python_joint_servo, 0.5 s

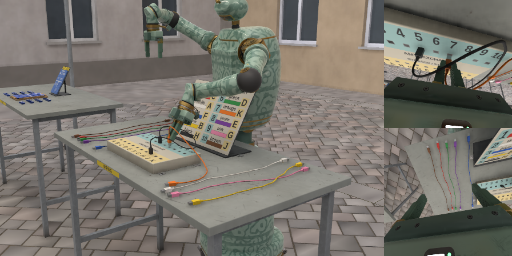R joints 131 42 -104 106 156 -115 79, 417 -187 1233, 0 0 -100, -35 94 0, 110. L joints 66 63 -88 124 58 -90 117, 453 305 935, 51 17 -84, -32 95 0, 14. Torso joints 385. Base. Camera 850 1951 1395, -28 -93 -24, -96 29 -1
right.servo_j([2.293, 0.726, -1.810, 1.844, 2.731, -2.000, 1.385])
right.gripper.move(0.110)
left.servo_j([1.151, 1.097, -1.543, 2.162, 1.016, -1.570, 2.042])
left.gripper.move(0.014)
torso.move(0.385)
base.move(0.000, 0.000, 0.000)

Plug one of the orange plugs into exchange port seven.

right.servo_j([2.290, 0.720, -1.810, 1.835, 2.731, -2.001, 1.382])
left.servo_j([1.123, 1.083, -1.552, 2.130, 0.971, -1.535, 2.038])
left.gripper.move(0.000)
